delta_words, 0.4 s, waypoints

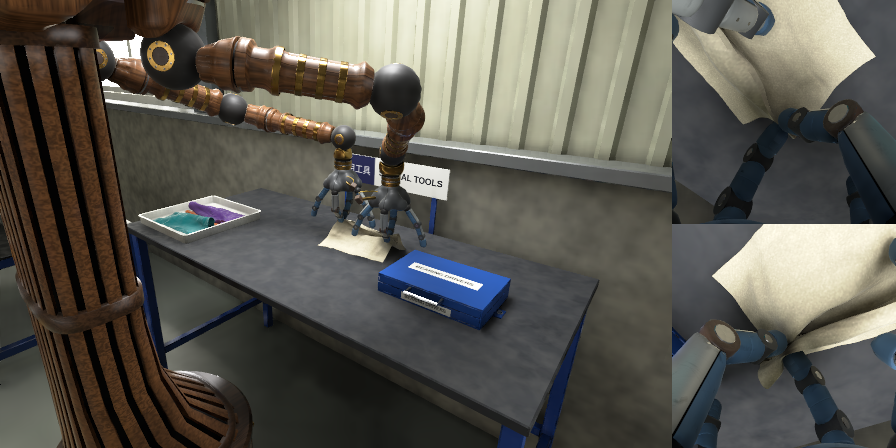R 175 523 1255, 1 100 0, 39 -1 92, 0, tips 0 -10 175, 116 0 177, 0 10 174, -116 0 177. L 26 501 1375, 0 100 0, -47 0 -88, 0, tips 0 7 175, 116 0 177, -1 -10 172, -116 0 177. Base. Camera 579, 0 36 93, 100 -1 0

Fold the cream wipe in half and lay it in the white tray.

R up 4 near 1 tipaway 0t500517488i501500500m500474481r500500500 L up 6 tipaway 0t500482487i500500500m501522485r500500500 B500500500
